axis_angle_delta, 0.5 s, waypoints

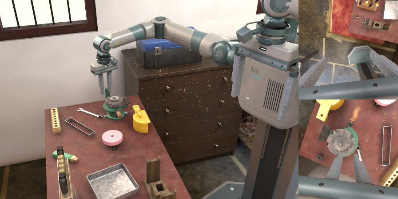R 441 -700 151, 0 -2 -100, 100 -3 0, 31. L 501 201 546, 0 0 -100, 0 -100 0, 128. Base. Camera 1123 571 972, -51 -68 -52, -79 61 -1

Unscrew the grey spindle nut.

right position: -2.8 2.8 -2.9; rotation: 0.16 0.02 -0.99 7.6
left position: 0.0 0.0 0.0; rotation: -0.73 -0.68 0.02 0.1
base: 0.0 0.0 0.0
